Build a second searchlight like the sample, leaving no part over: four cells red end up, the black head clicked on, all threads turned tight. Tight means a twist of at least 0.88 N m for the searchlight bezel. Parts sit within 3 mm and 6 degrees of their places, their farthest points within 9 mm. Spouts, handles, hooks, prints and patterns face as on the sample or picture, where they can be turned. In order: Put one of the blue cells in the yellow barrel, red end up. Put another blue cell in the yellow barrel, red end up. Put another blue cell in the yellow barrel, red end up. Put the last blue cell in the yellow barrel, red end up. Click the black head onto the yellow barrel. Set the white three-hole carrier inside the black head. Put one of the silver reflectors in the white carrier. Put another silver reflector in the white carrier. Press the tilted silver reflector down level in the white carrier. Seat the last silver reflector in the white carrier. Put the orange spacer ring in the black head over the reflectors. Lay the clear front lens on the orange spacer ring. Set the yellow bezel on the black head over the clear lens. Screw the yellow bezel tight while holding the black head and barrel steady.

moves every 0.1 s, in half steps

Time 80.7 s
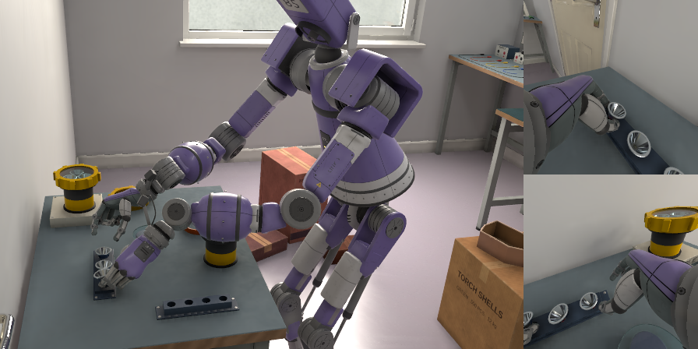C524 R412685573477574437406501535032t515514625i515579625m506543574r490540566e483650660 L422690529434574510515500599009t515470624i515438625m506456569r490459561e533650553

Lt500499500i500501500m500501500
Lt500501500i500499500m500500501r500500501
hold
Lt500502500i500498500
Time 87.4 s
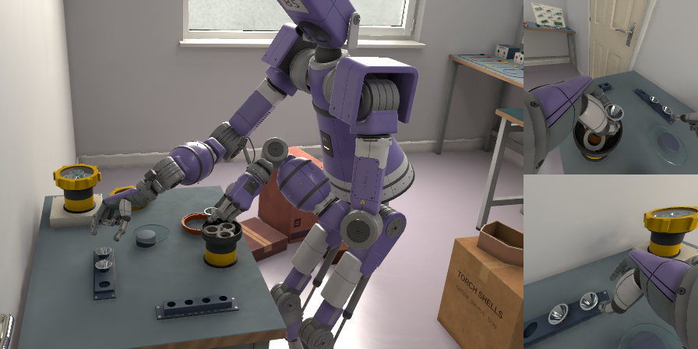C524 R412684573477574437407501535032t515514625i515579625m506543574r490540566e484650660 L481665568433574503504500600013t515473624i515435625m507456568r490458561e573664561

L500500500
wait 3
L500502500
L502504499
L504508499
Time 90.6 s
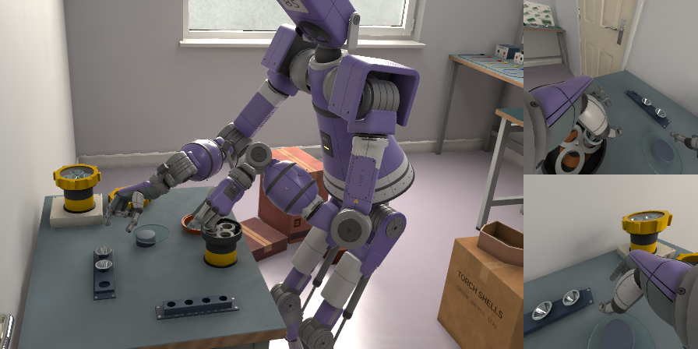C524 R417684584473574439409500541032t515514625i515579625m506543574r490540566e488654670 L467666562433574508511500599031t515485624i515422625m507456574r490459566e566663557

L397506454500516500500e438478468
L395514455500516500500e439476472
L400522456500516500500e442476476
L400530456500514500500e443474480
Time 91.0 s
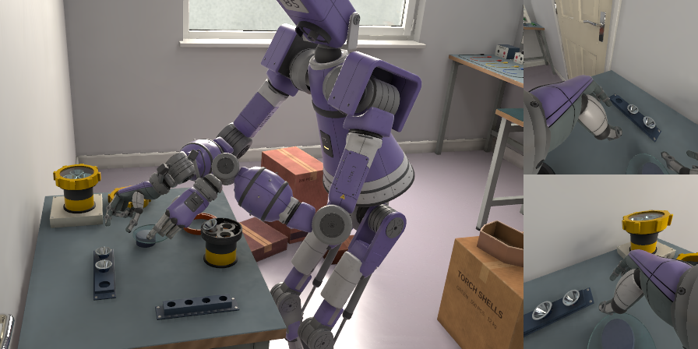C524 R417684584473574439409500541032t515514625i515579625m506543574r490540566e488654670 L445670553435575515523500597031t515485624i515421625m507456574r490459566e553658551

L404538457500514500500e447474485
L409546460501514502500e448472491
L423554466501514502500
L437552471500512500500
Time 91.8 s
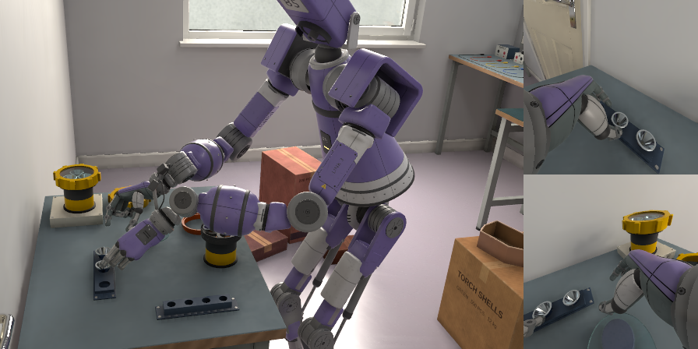C524 R417684584473574439409500541032t515514625i515579625m506543574r490540566e488653670 L423684543438574524536499593031t515485624i515421625m507456574r490459566e537650549

L500502500
hold
hold
L496504501
L493508504
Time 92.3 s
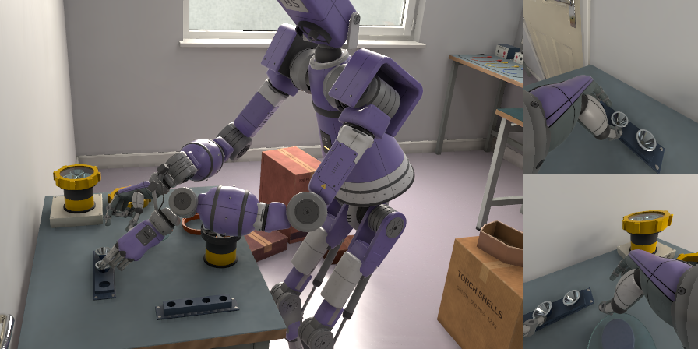C524 R417684584473574439409500541032t515514625i515579625m506543574r490540566e488653670 L422685543438575524536499593031t515485624i515421625m507456574r490459566e537650550

L487512505498500501500
L485518504498498501500
L483520506
L485518506t500497500i500503500
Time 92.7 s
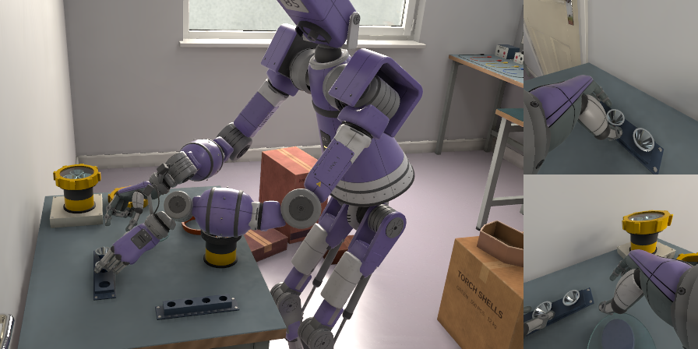C524 R417684584473574439409500541032t515514625i515579625m506543574r490540566e488653670 L419688544437575523535500594031t515485624i515421625m507456574r490459566e534649553

L489512505t500495500i500505500
L494506502t500495500
L498502501t500496500i500505500
Lt500496500i500505500
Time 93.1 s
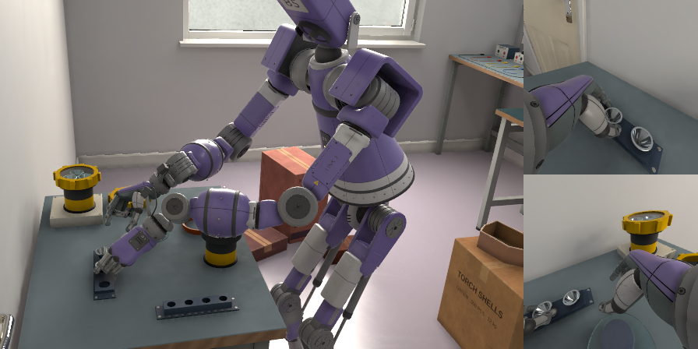C524 R417684584473574439409500541032t515514625i515579625m506543574r490540566e488653670 L418689544437575523535500594023t515480624i515427625m507456574r490459566e532649554

Li500505500
Lt500496500i500505500
Lt500497499i500503499m500500499
Li500503499m500500497r500500497
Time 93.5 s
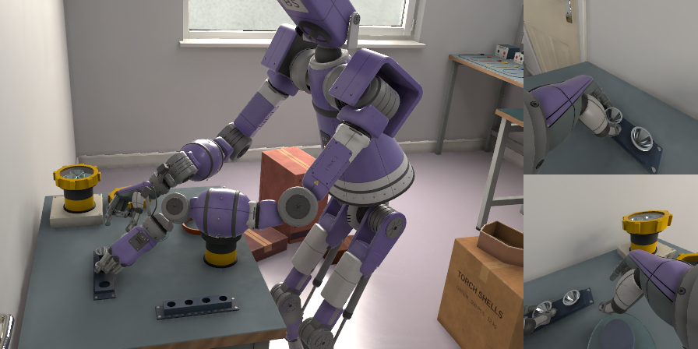C524 R417684584473574439409500541032t515514625i515579625m506543574r490540566e488653670 L418689544437575523535500594021t515479624i515429625m507456574r490459566e532649554

Lt500495499i500505499
L500494500t501495500m500500497r500500497
L500482500m500500497r500500497
L506464500500504500500
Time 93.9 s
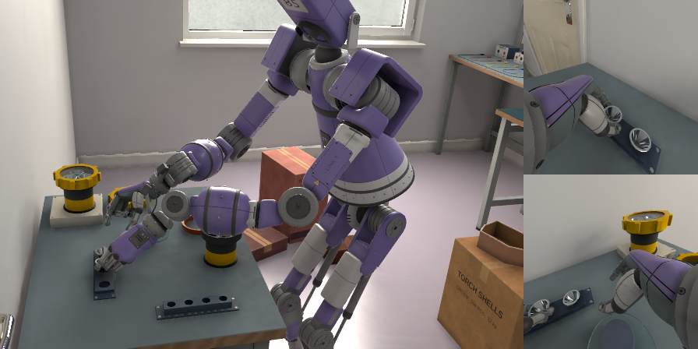C524 R417684584473574439409500541032t515514625i515579625m506543574r490540566e488653670 L418687545437575523535500594019t515478624i515430625m507456570r490459562e532649554

L513446501500508500500e518498466
L530430503500514500500e531498453
L543422507500520500500e544496445
L561422513501526502500e556494438
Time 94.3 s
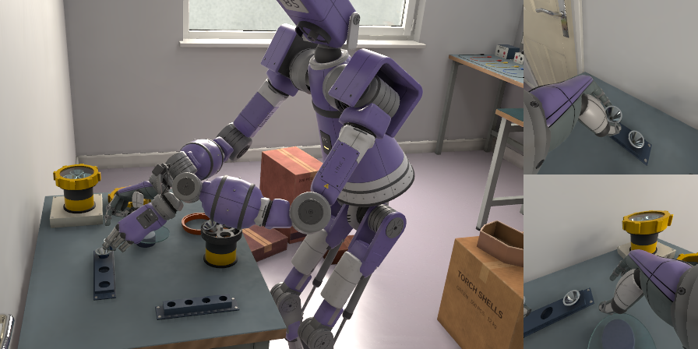C524 R417684584473574439409500540032t515514625i515579625m506543574r490540566e488653670 L425672546440574530545501589019t515478624i515430625m507456569r490459561e538648545

L577430517502530499500
L592440520502532499500
L596452521500532500500
L601466521500530500500t499496499m500500499r500499500e588478440
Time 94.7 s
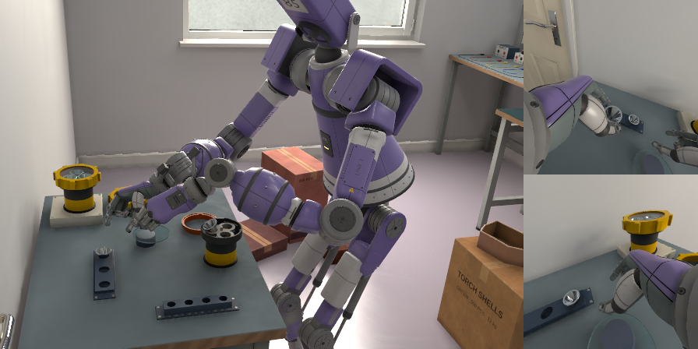C524 R417684584473574439409500540032t515514625i515579625m506543574r490540566e488654670 L444660551448574542564501577019t515478624i515430625m507456569r490459561e554647532

L605476522502530499500
L609486523502532499500
L612496525502532499500
L607508524502532499500
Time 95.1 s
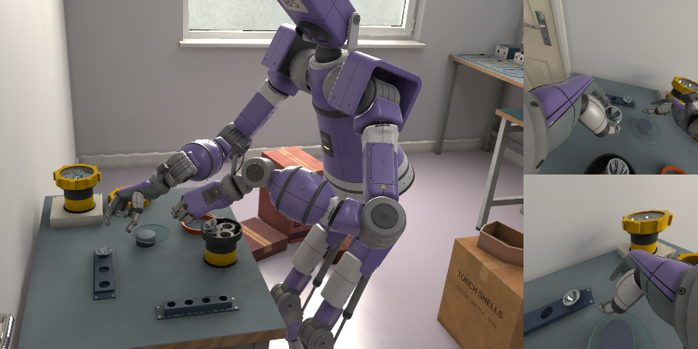C524 R417684584473574439409500540032t515514625i515579625m506543574r490540566e488653670 L467657556458574553579501562019t514477624i515430625m507456568r490458561e574640522

L605518522502530499500
L596526521502526499500e587436469
L581528518500520500500e568442476
L555524513499512498500
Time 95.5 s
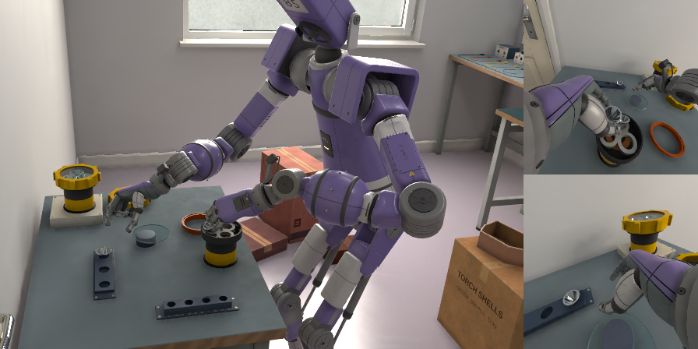C524 R417684584473574439409500540032t515514625i515579625m506543574r490540566e488654670 L487663561468574559588501548019t514477624i515430625m507456568r490458561e593628516

L531516508501506498500
L516508504502504499500
hold
hold
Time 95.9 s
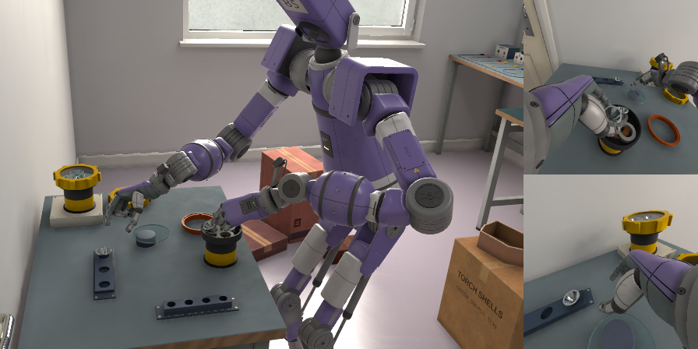C524 R417684584473574439409500541032t515514625i515579625m506543574r490540566e488654670 L490664562469574560589500546019t514477624i515430625m507456568r490458561e596625515

hold
hold
L498502499501500498500
L498502499501500496500
L498504499502500491500
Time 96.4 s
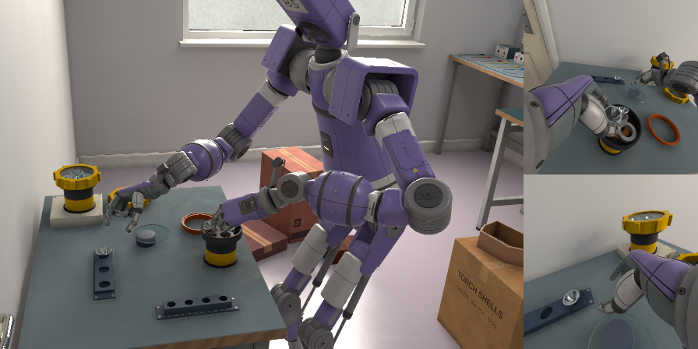C524 R417684584473574439409500541032t515514625i515579625m506543574r490540566e488654670 L489664561470574560589498546019t514477624i515430625m507456568r490458561e595625515

L498508501503500489500
L500518500504500491500
L500526500502500493500
L500528500
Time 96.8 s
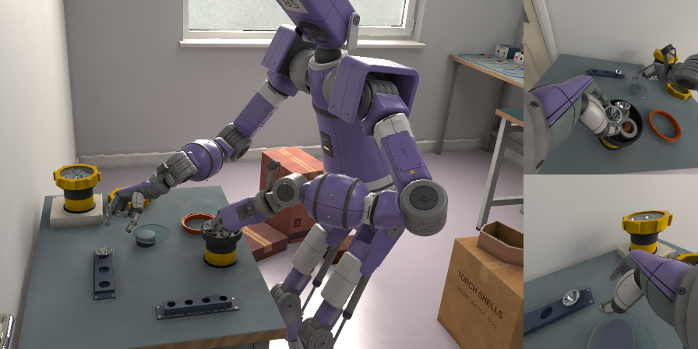C524 R417684584473574439409500541032t515514625i515579625m506543574r490540566e488654670 L489669562476574562589491545019t514477624i515430625m507456568r490458561e593626515

L499524498
L500516500
L500508500
L500504500
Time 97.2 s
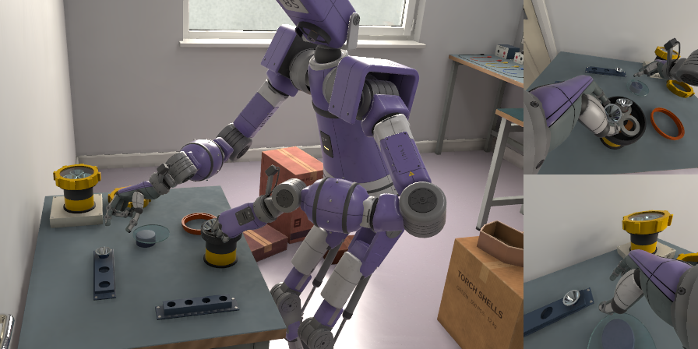C524 R417684584473574439409500541032t515514625i515579625m506543574r490540566e488654670 L489671562475574562589491545018t514477624i515431625m507456568r490458561e593628516

hold
hold
Lt500498500i500502500
Lt500501500i500498500m500500501
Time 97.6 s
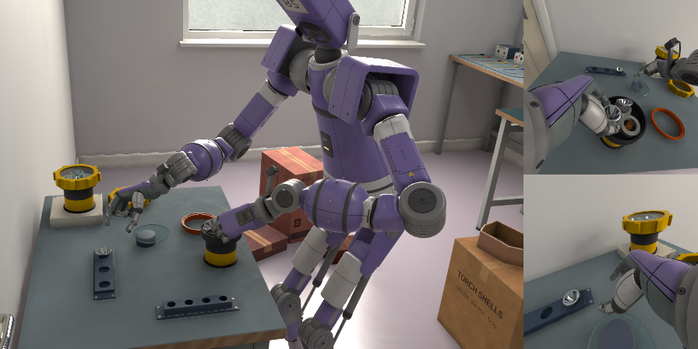C524 R417684584473574439409500541032t515514625i515579625m506543574r490540566e488654670 L489672562476575562589491545016t514475624i515432625m507456568r490458561e593628516

Lt500503500i500497500
Lt500504500i500496500r500500501
Lt501506500i500493500m500500502r500501503
Lm500500504r500501504
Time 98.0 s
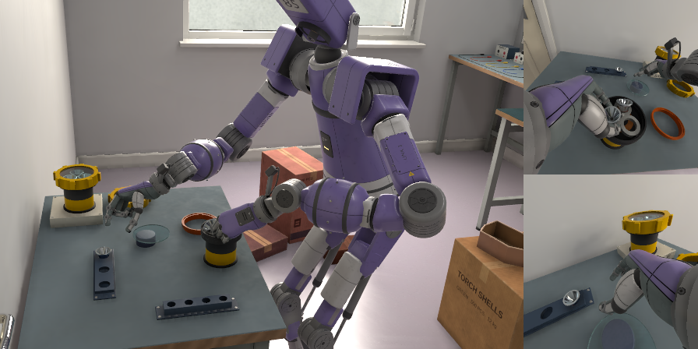C524 R417684584473574439409500541032t515514625i515579625m506543574r490540566e488654670 L489672562476575562589491545023t515480624i515426625m507456570r490459563e593628516

Lt501504500
Lm499500503r500500502
L500498500
L500494500r500500501
L500486500m500500501
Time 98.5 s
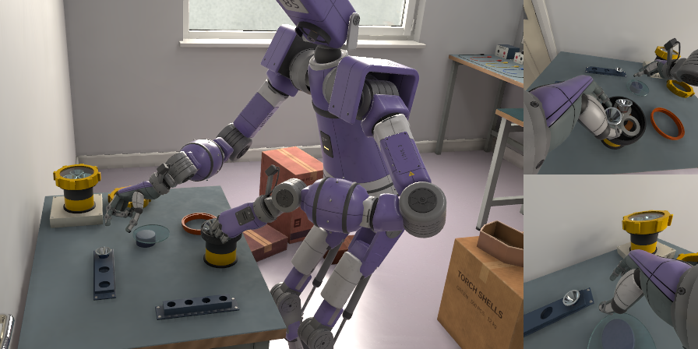C524 R417684584473574439409500541032t515514625i515579625m506543574r490540566e488654670 L489671562476575562589491545027t515482624i515424625m506456574r490459565e593628516

L501476502497504497500
L499468504496510493500
L498468509493518489500
L497472513490524486500t500506500i500494500
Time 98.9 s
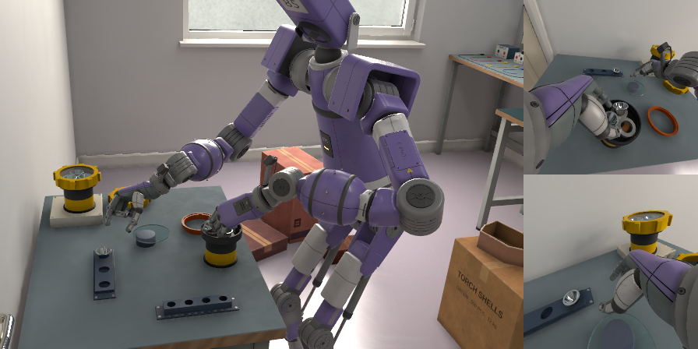C524 R417684584473574439409500541032t515514625i515579625m506543574r490540566e488654670 L489665562483577561591488540027t515483624i515424625m506457574r490459566e590625513

L498476517487528483500t500508500i500492500
L498480517487530481500
L498482517486532479500
L498482517489532480500
